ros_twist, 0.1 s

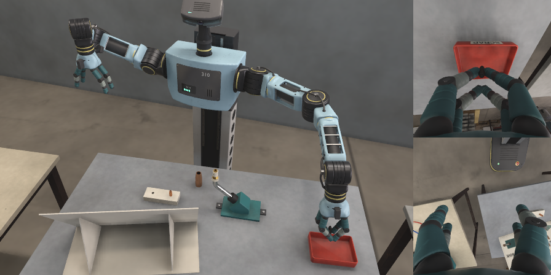R 363 -332 327, 0 0 -100, 0 100 0, 112, tips 19 -66 131, 19 66 131, -19 66 131, -19 -66 131. L 536 617 91, 22 18 -96, -26 96 12, 3, tips 18 9 131, 19 -10 131, -19 -5 130, -19 5 130. Base. Camera 1244 455 972, -73 -27 -63, -35 94 1

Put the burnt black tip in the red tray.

right_twist: {linear: {x: 0.000, y: 0.000, z: 0.000}, angular: {x: 0.00, y: 0.00, z: 0.00}}
right_gripper: {position: 0.112}
right_thumb: {thumb_x: 0.000, thumb_y: 0.000, thumb_z: 0.000}
right_index: {index_x: 0.000, index_y: 0.000, index_z: 0.000}
right_middle: {middle_x: 0.000, middle_y: 0.000, middle_z: 0.000}
right_ring: {ring_x: 0.000, ring_y: 0.000, ring_z: 0.000}
left_twist: {linear: {x: -0.003, y: -0.003, z: -0.002}, angular: {x: 0.00, y: 0.00, z: 0.00}}
left_gripper: {position: 0.000}
left_thumb: {thumb_x: 0.000, thumb_y: 0.000, thumb_z: 0.000}
left_index: {index_x: 0.000, index_y: 0.000, index_z: 0.000}
left_middle: {middle_x: 0.000, middle_y: 0.000, middle_z: 0.000}
left_ring: {ring_x: 0.000, ring_y: 0.000, ring_z: 0.000}
cmd_vel: {linear: {x: 0.000, y: 0.000}, angular: {z: 0.00}}
